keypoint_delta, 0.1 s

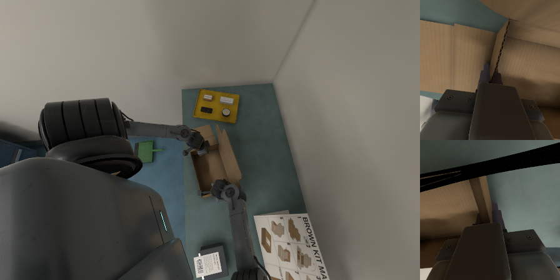R 44 954 62, 0 100 0, 29 0 -96, 13. L -24 957 305, 24 97 7, 29 0 -96, 7. Base. Head 66 69. Camera 1778, 0 93 36, 100 0 0

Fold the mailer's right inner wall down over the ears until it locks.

R499506502504499489496500513 L502504499499500508502500496 B500500500 E499500
